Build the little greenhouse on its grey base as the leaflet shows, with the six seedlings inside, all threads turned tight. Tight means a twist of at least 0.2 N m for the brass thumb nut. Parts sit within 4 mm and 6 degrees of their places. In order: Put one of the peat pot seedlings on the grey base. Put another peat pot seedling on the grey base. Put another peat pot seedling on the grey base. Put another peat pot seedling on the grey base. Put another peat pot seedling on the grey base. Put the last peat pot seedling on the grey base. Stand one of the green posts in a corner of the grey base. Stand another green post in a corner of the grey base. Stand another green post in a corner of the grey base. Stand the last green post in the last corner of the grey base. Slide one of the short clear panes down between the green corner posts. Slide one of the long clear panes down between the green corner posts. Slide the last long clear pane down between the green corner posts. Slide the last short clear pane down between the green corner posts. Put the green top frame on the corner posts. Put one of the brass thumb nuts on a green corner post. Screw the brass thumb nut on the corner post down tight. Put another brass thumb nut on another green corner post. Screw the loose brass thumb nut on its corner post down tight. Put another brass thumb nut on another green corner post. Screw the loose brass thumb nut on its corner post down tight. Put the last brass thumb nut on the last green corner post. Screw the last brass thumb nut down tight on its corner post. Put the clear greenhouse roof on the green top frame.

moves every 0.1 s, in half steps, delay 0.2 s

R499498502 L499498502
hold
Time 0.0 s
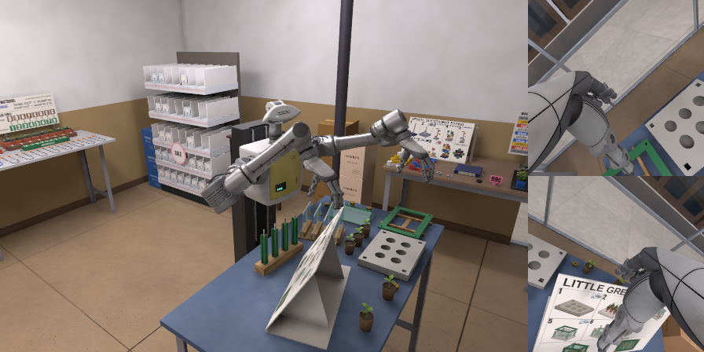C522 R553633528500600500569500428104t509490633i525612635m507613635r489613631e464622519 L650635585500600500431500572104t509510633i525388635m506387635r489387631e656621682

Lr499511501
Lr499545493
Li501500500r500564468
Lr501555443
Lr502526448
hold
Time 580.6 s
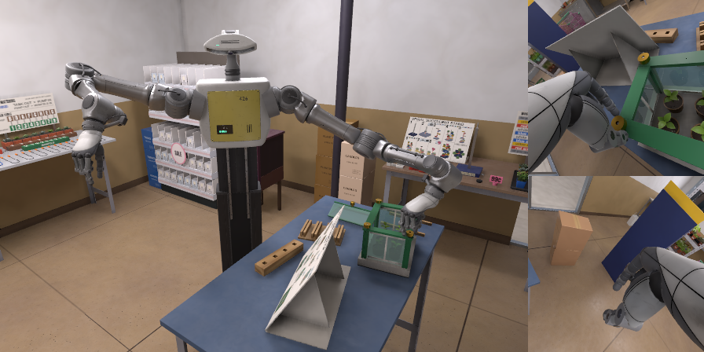C522 R367603512500600500488500401021t514524634i517577636m507547580r489543571e320536611 L631667529501600502589499545019t515474634i516423636m507453572r489456564e609610609

L500498504496404500500m499500505
L496498503496402500500r500500502
L497498501496402498500e474552568
L496498498496402498500r500500501
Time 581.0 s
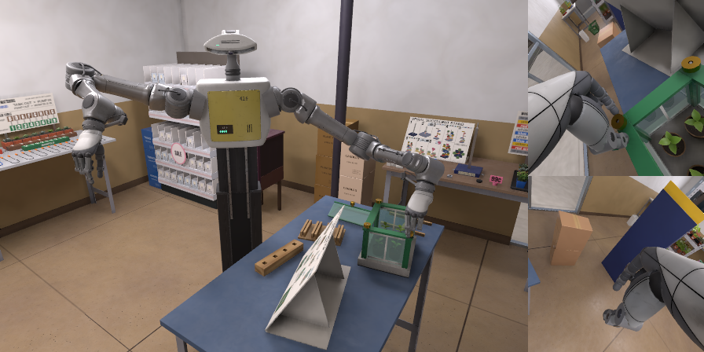C522 R367603512500600500488500401021t514524634i517577636m507547580r489543571e320536611 L631667529500600502539498592020t514475634i516423636m506454579r489457570e609618630

L496498500496402498500e446570517
L497498501496402498500
L499500502499400497500
L497498501499400497500
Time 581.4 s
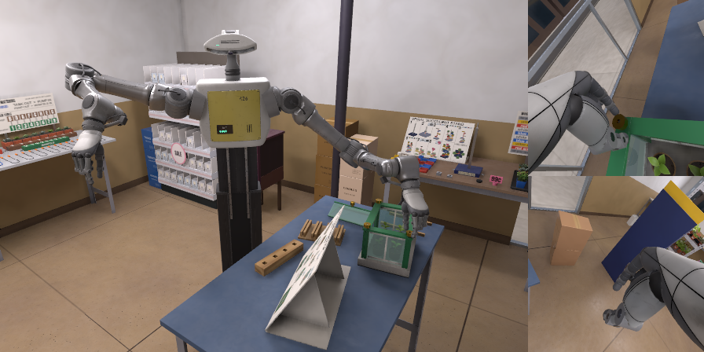C522 R366603512500600500488500401021t514524634i517577636m507547580r489543571e320536611 L631667529499600501459499591020t514475634i516424636m506453580r489457571e598632635

L498498499499400497500
L498498499500400496500
L497500501502400496500
L497500501502400496500
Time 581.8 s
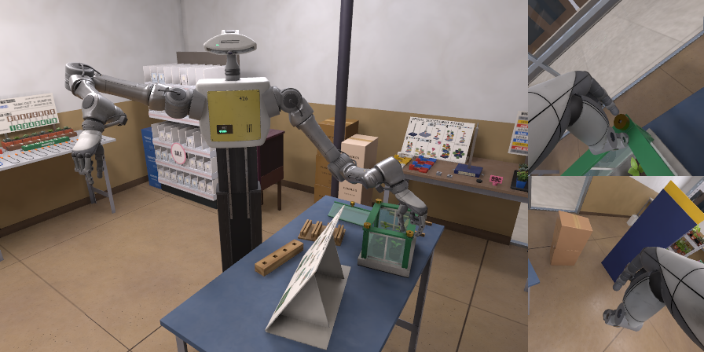C522 R366603512500600500488500401021t514524634i517577636m507547580r489543571e320536611 L631666529499600500412500547020t514475634i516424636m506453580r489457571e584643622

L497498501503402499500
L498498499503420499500
L498498499504458497500
hold
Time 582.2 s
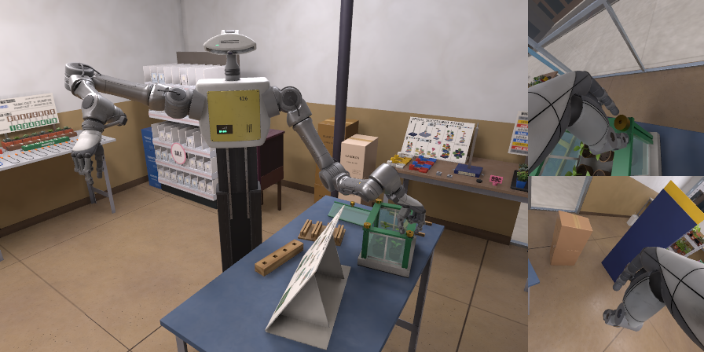C522 R366603512500600500488500401021t514524634i517577636m507547580r489543571e320536611 L630667529499600500403499477020t514475634i516424636m506453580r489457571e573643602

L500498504
hold
hold
L502504501500498500500t500499500i500503500
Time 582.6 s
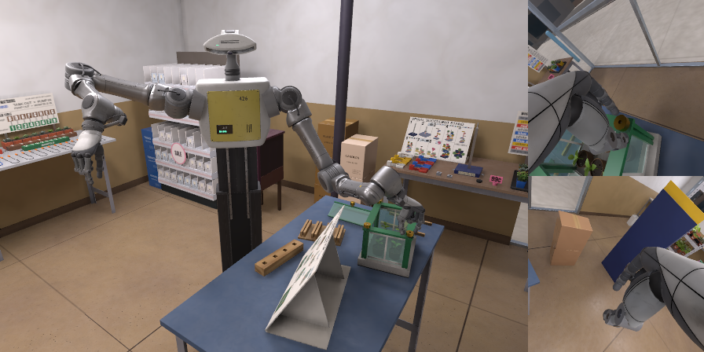C522 R366603512500600500488500401021t514524634i517577636m507547580r489543571e320536612 L630666529500600501403500476020t514475634i516424636m506453580r489457571e572643600

L503506499t501495500i500507500
L502504501500498500500
Lt501496500i500507499
Lt501496500i501507499
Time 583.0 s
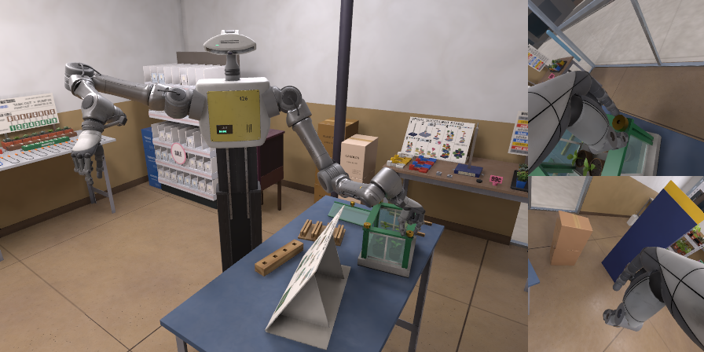C522 R366603512500600500488500401021t514524634i517577636m507547580r489543571e320536611 L631668529500600501403501474013t515471634i516429636m506453580r489457571e572642600

Lt501496500i501506500
L502498501500504500500t500501500i500501500
L502500501500512500500t500494498i500507497m500500499r500500499e511500513
L501500503500532500500t501486496i502514495m500500497r500500497
L501498503499556502500t502480494i503519493
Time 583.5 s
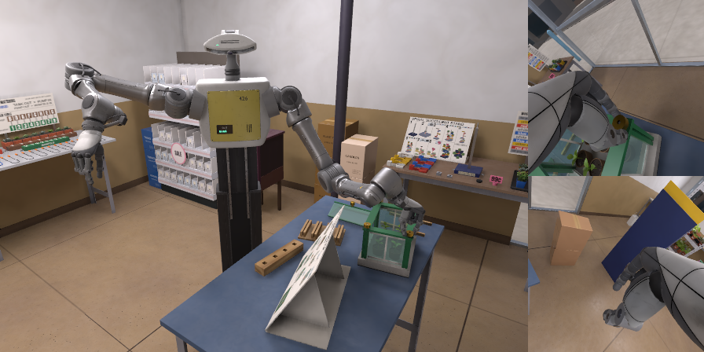C522 R366603512500600500488500401021t514524634i517577636m507547580r489543571e320536611 L631667529500600501403501476011t515470634i517432636m506453580r489457571e573643601

L501498503499580502500t502481494m500500496r500500497
L501498503499596502500t502481494i503519493m500500497r500500497e550498594
L500498504499604502500t502481494m500500497r500500497
L500498504499606502500t501481494m500500497r500499497
